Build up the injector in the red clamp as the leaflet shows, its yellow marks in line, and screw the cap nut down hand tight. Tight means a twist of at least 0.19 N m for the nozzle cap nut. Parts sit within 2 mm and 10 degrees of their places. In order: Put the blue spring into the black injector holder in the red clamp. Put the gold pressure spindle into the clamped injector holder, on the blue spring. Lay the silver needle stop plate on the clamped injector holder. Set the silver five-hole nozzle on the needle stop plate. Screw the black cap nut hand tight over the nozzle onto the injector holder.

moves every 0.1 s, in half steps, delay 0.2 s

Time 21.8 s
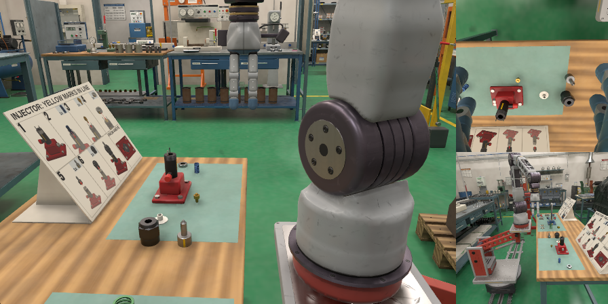C520 R506536434501600500495500400126t518426647i518574647m482574647r482426647e542431359

hold
B500504495
B500514482
B500527465
B500538450
B498546439
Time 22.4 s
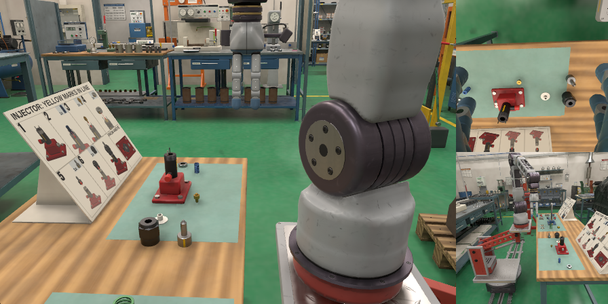C520 R510536434501600499490499401126t518426647i518574647m482574647r482426647e542431357

B496550434
B494549435
B492544441
B492535452
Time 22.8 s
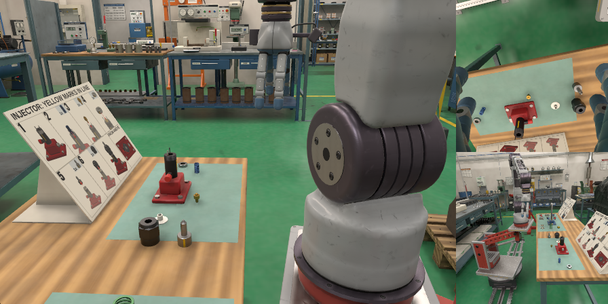C520 R528536431500600499469499405126t518426647i518574647m482574647r482426647e543431350

B493523467
B496510484
hold
hold
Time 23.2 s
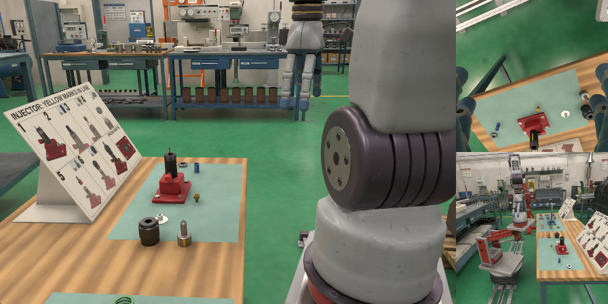C520 R537536429500600499461499408126t518426647i518574647m482574647r482426647e545431345

hold
hold
hold
R490504510500508500500t500503500i500498500m500498500r500502500
R479508524500520500500t500506500i500494500m500494500r500506500
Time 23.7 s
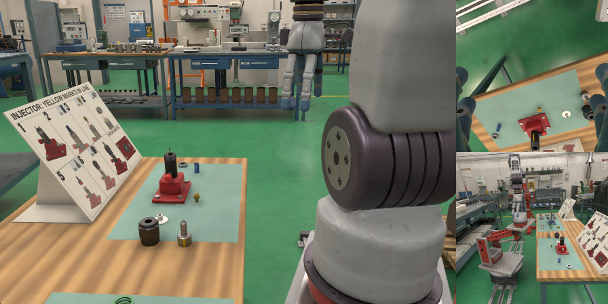C520 R537536429500600499462500408126t518426647i518574647m482574647r482426647e545431346

R463516542500530500500t500509500i500491500m500491500r500509500
R451522555500538500500t500510500i500490500m500490500r500510500
R439530567500542500500t500509500i500490500m500490500r500510500
R432536577502546501500t500507500i500489500m500489500r500511500
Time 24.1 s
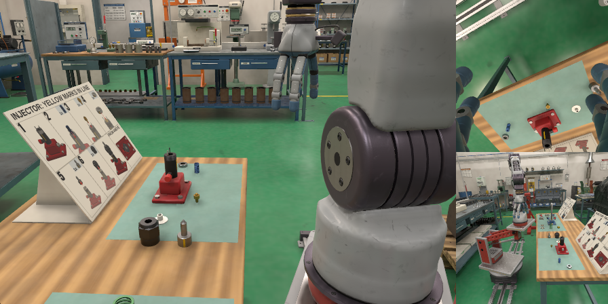C520 R531539436501600499447500415115t518434647i518566647m482566647r482434647e543432357

R427540580502548501500t500505500i500489500m500489500r500511500
R428542579502546501500t500505500i500489500m500489500r500511500
R428544579502546501500t500506500i500489500m500489500r500511500
R430546580502546501500t500507500i500489500m500489500r500511500
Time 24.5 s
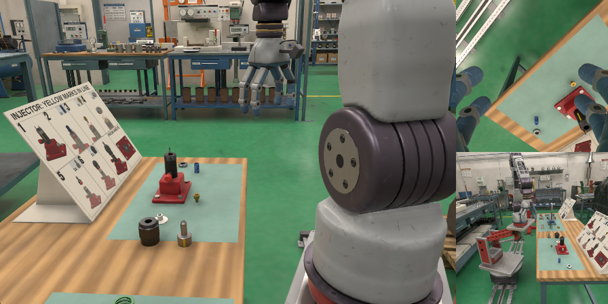C520 R517546453501600499421500439093t518444647i518553647m482553647r482447647e536436378

R429548577500544503500t500508500i500489500m500489500r500511500
R431550575500544503500t500509500i500489500m500489500r500511500
R431554575502544501500t500509500i500489500m500489500r500511500
R432556574502542501500t500509500i500488500m500488500r500512500
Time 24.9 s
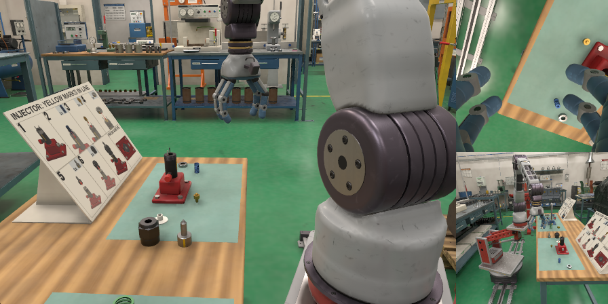C520 R500558472501600499404500473068t518454647i518538647m482538647r482462647e527445397

R434558571502542501500t500509500i500488500m500488500r500512500
R435562569502542501500t500509500i500489500m500489500r500511500
R437570567502540501500t500510500i500494500m500494500r500506500
R443574562502538501500t500511500i500496500m500496500r500504500
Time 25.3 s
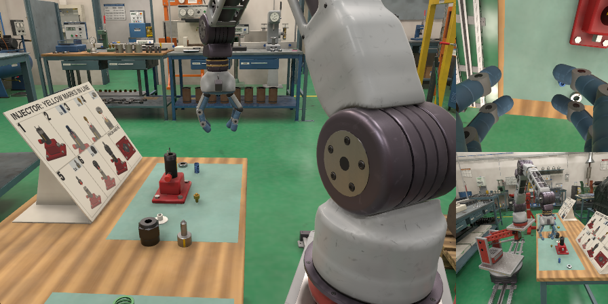C520 R487569486501600499400501500046t518464647i518526647m482526647r482474647e516459414

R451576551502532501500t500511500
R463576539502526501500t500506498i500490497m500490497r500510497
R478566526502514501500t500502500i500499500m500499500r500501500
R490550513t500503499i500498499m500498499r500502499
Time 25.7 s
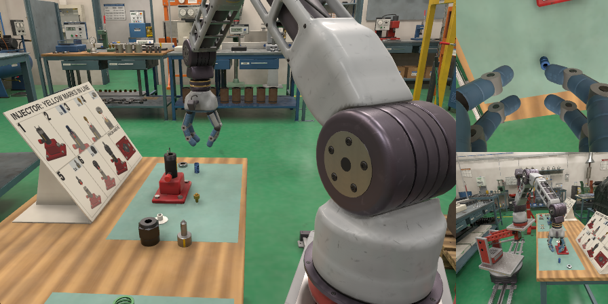C520 R476585498501600499404501526027t518477647i518521647m482521647r482479647e508476426

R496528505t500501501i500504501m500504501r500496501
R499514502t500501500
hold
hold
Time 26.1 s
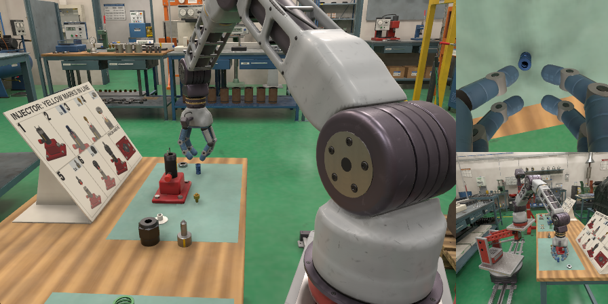C520 R473594501500600500405500530023t518479647i518519646m482519646r482481646e507481429

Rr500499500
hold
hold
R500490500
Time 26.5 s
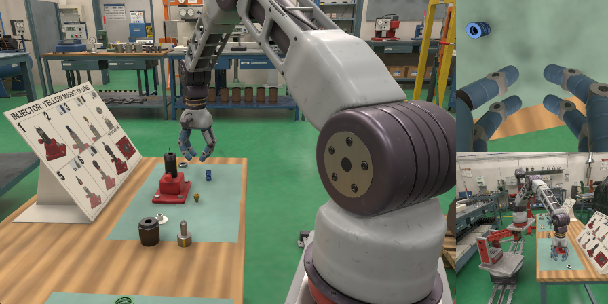C520 R473595501500600500405500530024t518480646i518520647m482520647r482480647e507481429

R500476500
R498456496
R497440490
R494432481
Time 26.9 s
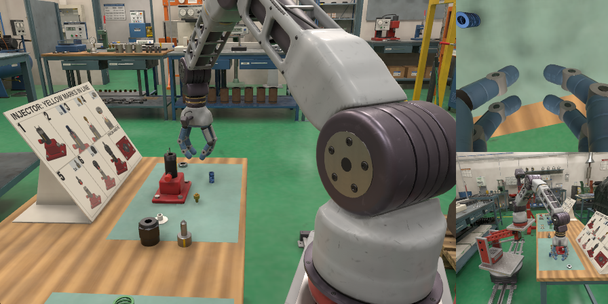C520 R473591501500600500405500530024t518480646i518520647m482520647r482480647e507478427

R492432474
R490446473
R494468475
R496488485
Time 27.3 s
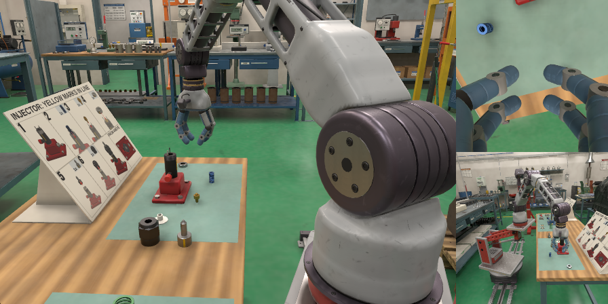C520 R472577497500600500405500530024t518480646i518520647m482520647r482480647e509469421

R498498493
R498504499
hold
hold
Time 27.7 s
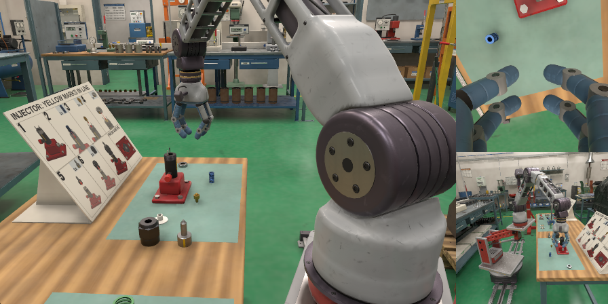C520 R471574494500600500405500530024t518480646i518520647m482520647r482480647e508468419

hold
R513506492
R528516483
R543530473
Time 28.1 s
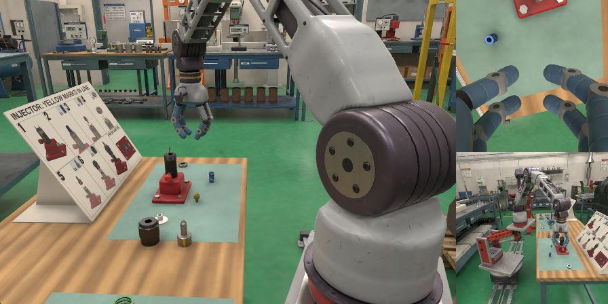C520 R473576493500600500405500530024t518480646i518520647m482520647r482480647e509467419

R553544467
R554558465
R547564471
R532556481
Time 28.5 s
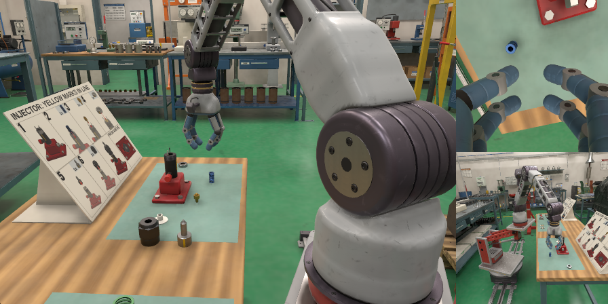C520 R482584486500600500405500530024t518480646i518520647m482520647r482480647e513464418

R516544489
R505528496
R503512500
R500502500
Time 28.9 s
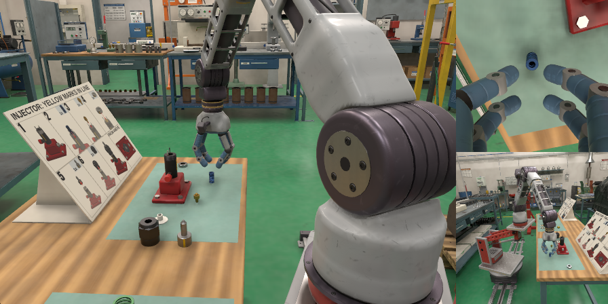C520 R487594484500600500405500530024t518480646i518520647m482520647r482480647e514467420

hold
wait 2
R497508500500502500500
R496516499
R497520500
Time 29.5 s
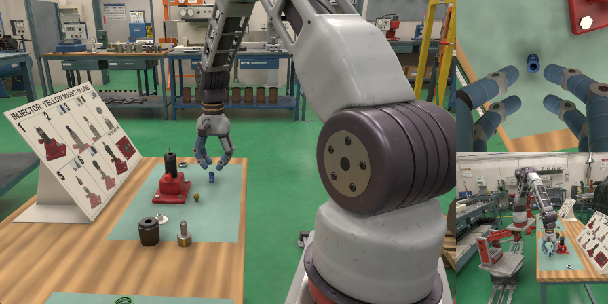C520 R487595484500600500405500530024t518480646i518520647m482520647r482480647e513467421

R500520500
R500516500
R500510500
R500504500
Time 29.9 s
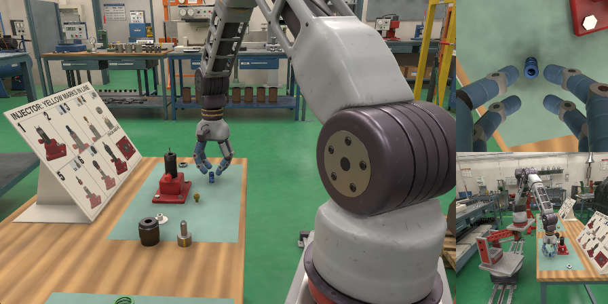C520 R486599484500600500405500531024t518480646i518520647m482520647r482480647e512469422

R500502500
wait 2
Rt500503500i500496500m500496500r500504500
Rt500505500i500495500m500495500r500505500
Ri500495500m500495500r500505500
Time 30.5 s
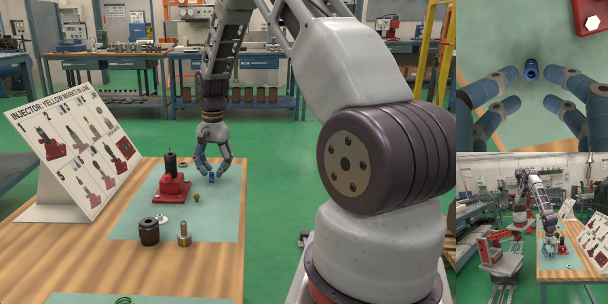C520 R486600484500600500405500531021t518481646i518518647m482518647r482481647e512470423

Rt500505500i500495500m500495500r500505500
Rt500505500i500495500m500495500r500505500
Rt500505500i500498500m500495500r500505500
Rt500499500i500500499m500495500r500505500
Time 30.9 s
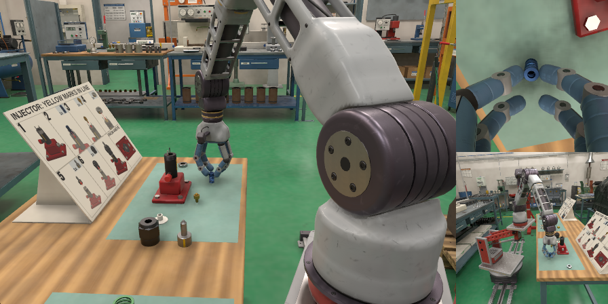C520 R486600484500600500405500531012t518486647i518515647m482512647r482487647e512470423

Rm500495500r500505500
Rm500495500r500505500
Rm500495500r500505500
Rt500506498i500493498m500494497r500505497
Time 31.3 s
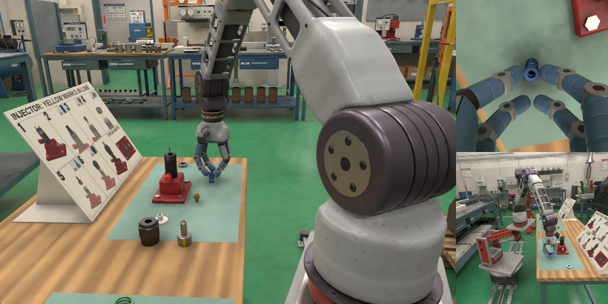C520 R486600484500600500405500531014t518484647i518515646m482507647r482492647e512470423

Rt500511496i500487495m500489494r500511494
Rt500513495i500482493m500484491r500516491
Rm500485492
R500498500r500515493
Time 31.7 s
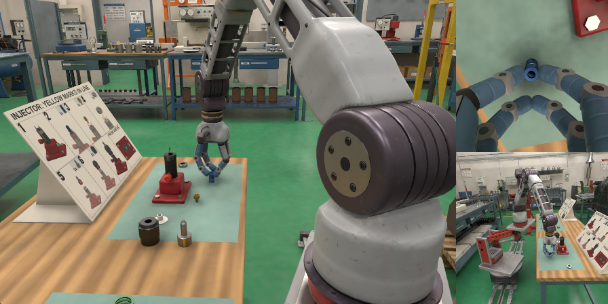C520 R486600484500600500405500531010t518487646i518513646m482505646r482494646e512470423

R500496500i500484493
R500490500
R498480499
R497462498
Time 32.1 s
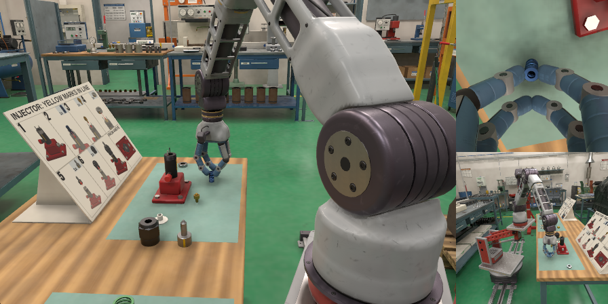C520 R486598484500600500405500531010t518487646i518513646m482505646r482494646e512469422

R494442495500498500500
R481418488500494500500
R465402476500488500500
R443400462500484500500
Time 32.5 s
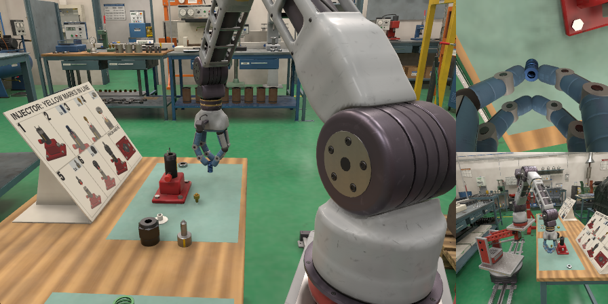C520 R484586482500600500404500529010t518487646i518513646m482505646r482494646e514463416

R426410449498480499500
R418432443498478499500
R419456444500478500500
R435482456499482502500
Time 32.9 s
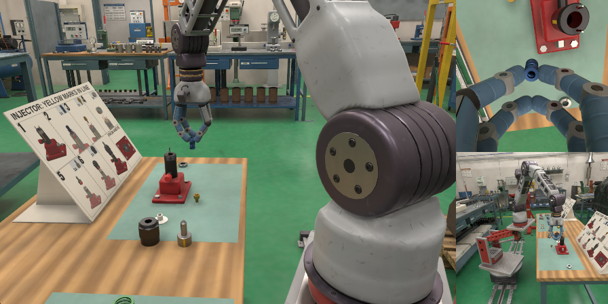C520 R469567473500600500401500515010t518487646i518513646m482505646r482494646e510454404

R454500471497488500500
R478508486
R492508494
hold
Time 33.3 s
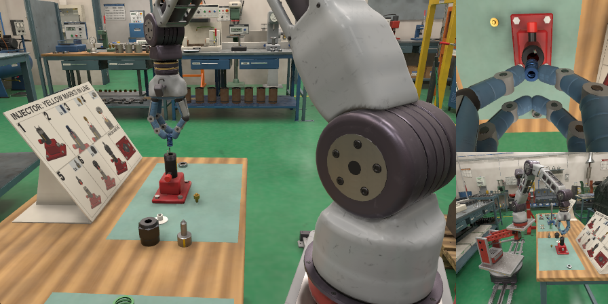C520 R459566466501600499400501506010t518487646i518513646m482505646r482494646e506454401

hold
hold
R503500502
R505502506
R504506505501500498500
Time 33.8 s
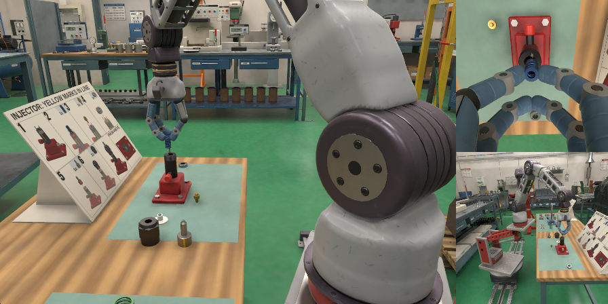C520 R459566466500600499400500506010t518487646i518513646m482505646r482494646e506454401

R502512501
R501514498
R500514500
R500510500
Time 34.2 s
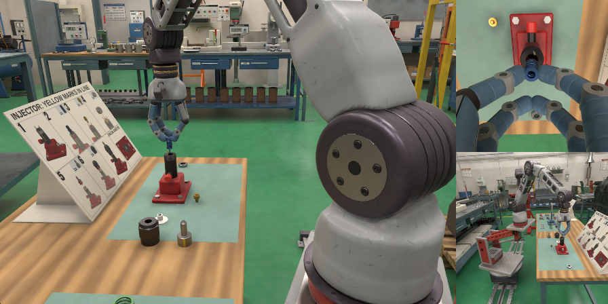C520 R460568466501600500400501506010t518487646i518513646m482505646r482494646e505455402

R500506500
hold
hold
hold
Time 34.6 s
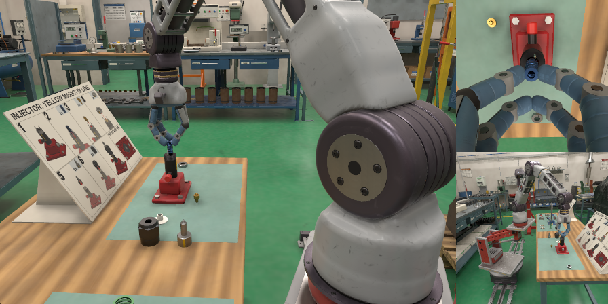C520 R460570466501600500400501506010t518487646i518513646m482505646r482494646e505456402

R497502500498500499500
R497504500
R498506499498500499500
R501506498
R500508500
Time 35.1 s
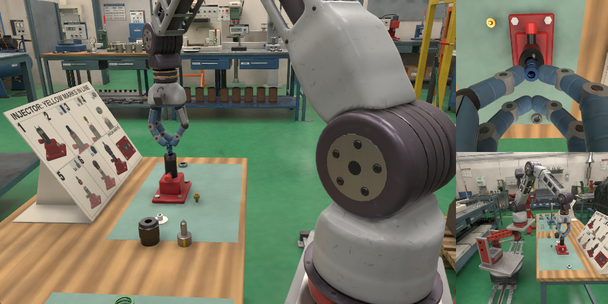C520 R459571466502600499400502506010t518487646i518513646m482505646r482494646e504456403

R500506500
R500504500
hold
hold
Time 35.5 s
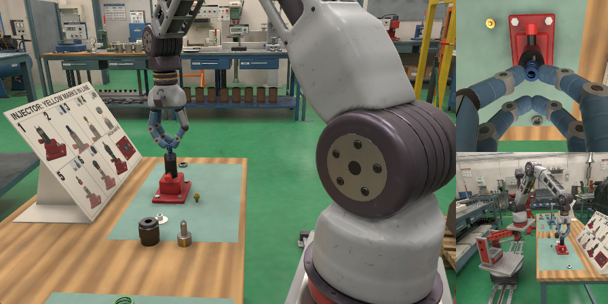C520 R459572466502600499400502506010t518487646i518513646m482505646r482494646e504457403

hold
R500506500t500506498i500492497m500493497r500507497
R500514500t500501500i500499500m500499500r500501500
R500516500t500499500i500501500m500501500r500499500
R500510500
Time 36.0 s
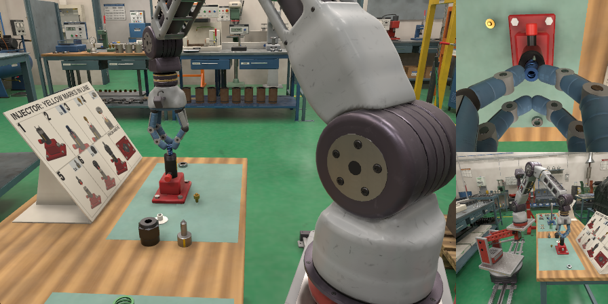C520 R459574466502600498400502506012t518486647i518514647m482506646r482493646e504457404

R500506500t500499499i500500499m500501499r500499499
R500504500i500501500
Rt500495500i500505500m500505500r500495500
R500496500t500492500i500508500m500512500r500488500
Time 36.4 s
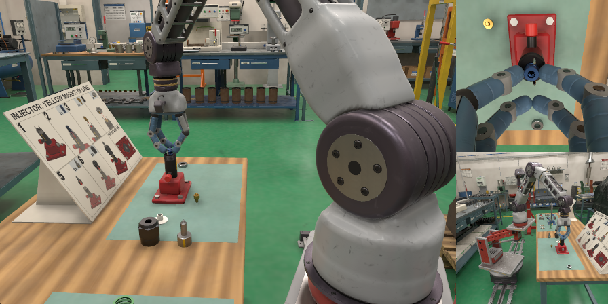C520 R459575466502600499400502506014t518485646i518515646m482507646r482492646e503458405

R500480500t500494500m500512501r500488501
R503464500500504500500t500498500i500503500m500509501
R513456492501524498500t500501500i500500501
R526460485501550498500i500499500m500502500
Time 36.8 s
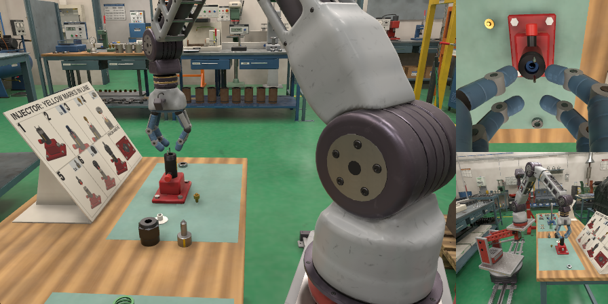C520 R460571466502600499400502507028t518478646i518522646m482519646r482481646e504456403

R542476474502572501500i500499500
R553500467502586501500m500501500
R555522461502590501500
R551540459500586500500
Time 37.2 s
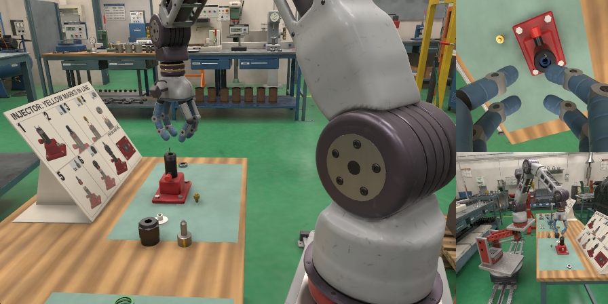C520 R468566461501600500415501553026t518479646i518521647m482520646r482479646e511450397

R547558461499580502500
R541574466500574503500
R530582473502558501500
R520582480500540500500
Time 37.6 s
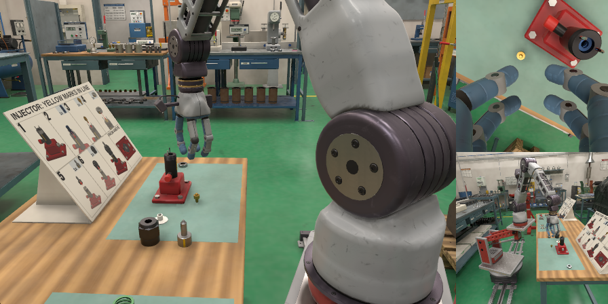C520 R479580452500600500466500594026t518479646i518521647m482521646r482479646e513448396

R511570488500522500500
R506552495
R501530498
R500514500
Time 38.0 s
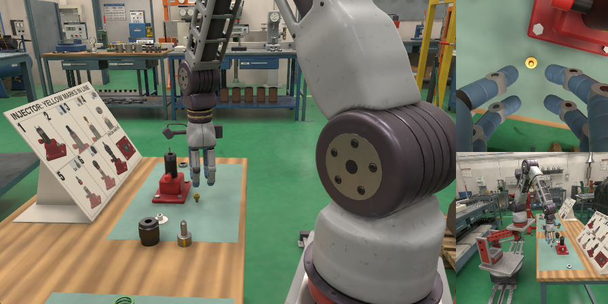C520 R481594449500600500480500598026t518479646i518521647m482521646r482479647e510454403

hold
hold
hold
R502510501
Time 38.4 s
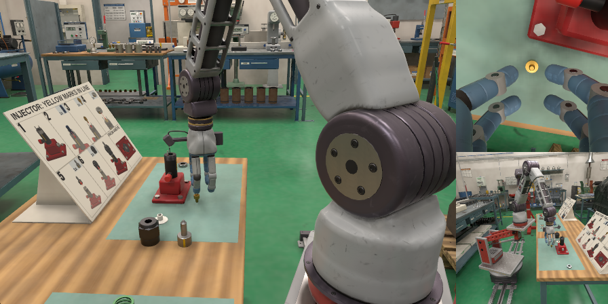C520 R481595449500600500480500598026t518479646i518521647m482521646r482479646e509455404

R503522502
R502528501
R502526501
R500520500
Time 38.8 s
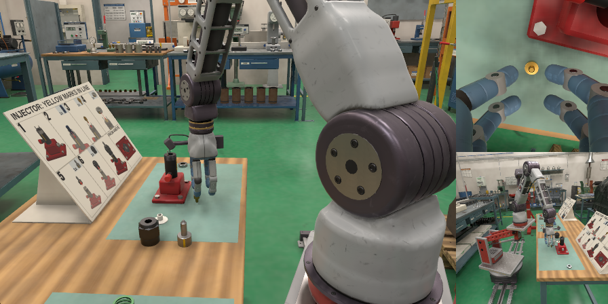C520 R481599450500600500479500598026t518479646i518521647m482521646r482479647e508457406

R500514500
hold
hold
hold
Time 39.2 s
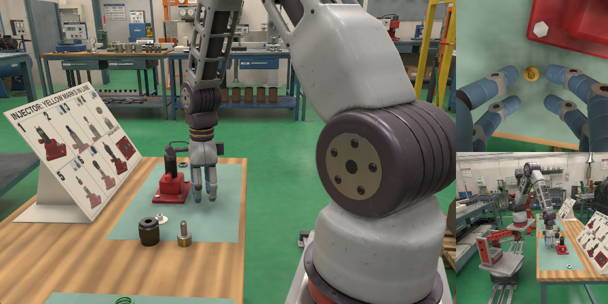C520 R481602450500600500479500598026t518479646i518521647m482521646r482479647e507459408

Rt500503500i500497500m500497500r500503500
Rt500504500i500495500m500495500r500505500
Rt500504500
Rt500504500i500495500m500495500r500505500
Rt500504500i500495500m500495500r500505500
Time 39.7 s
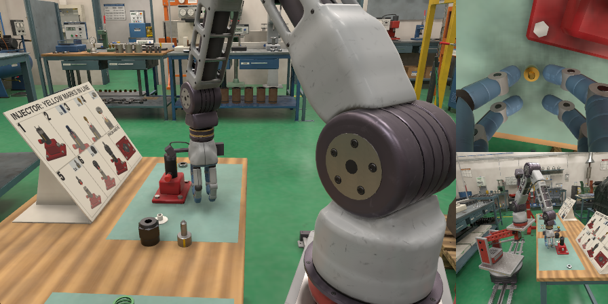C520 R481602450500600500479500598018t518483646i518517647m482516647r482484647e507458408

Rt500504500i500495500m500495500r500505500
Rt500502500i500498500m500495500r500505500
Rt500499500i500500499m500495500r500505500
Rm500495500r500505500
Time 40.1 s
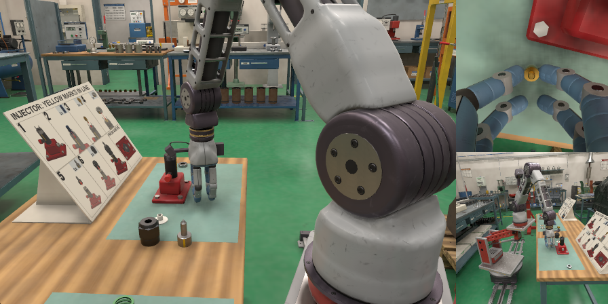C520 R481602450500600500479500598013t518486647i518514647m482511647r482489647e507458408

Rm500495500r500505500
Rt500502499i500497499m500498499r500502499
Rt500507498i500491497m500492496r500508496
Rt500511496i500485494m500487493r500513493
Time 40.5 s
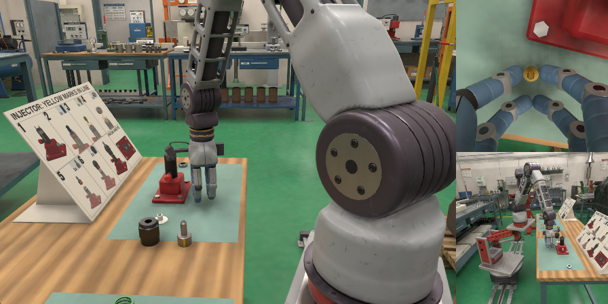C520 R481602450500600500479500598014t518484647i518515646m482507647r482493647e507458408

Rt500512495i500483493m500485492r500515492
R500498500
R500496500m500486493
R500490500
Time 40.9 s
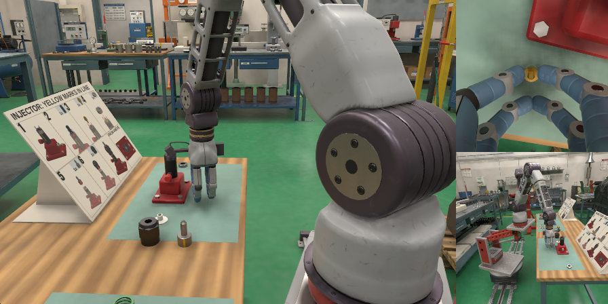C520 R481602450500600500479500598010t518487646i518513646m482506645r482495645e507458408

R500482500
R499464502500498500500
R498448503500492500500
R491430508500478500500
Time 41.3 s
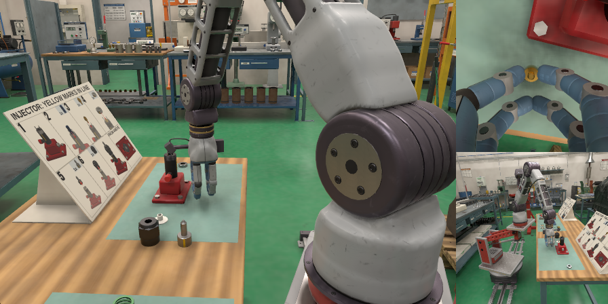C520 R481596450500600500478500598010t518487646i518513646m482506645r482495645e509456405

R484418515498464499500
R476412522498450499500
R467416527500438500500
R459426531500428500500
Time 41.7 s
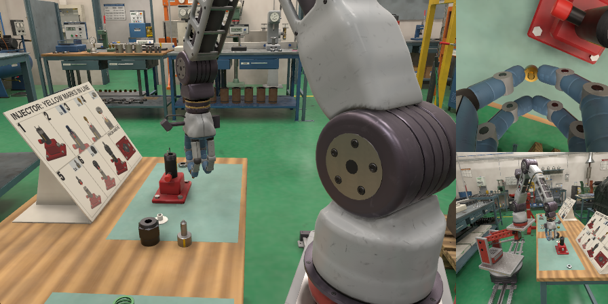C520 R478581453500600500455500589010t518487646i518513646m482506645r482495645e513450398

R453438535500422500500
R449454537500418500500
R445468536500416500500
R449488531500422500500
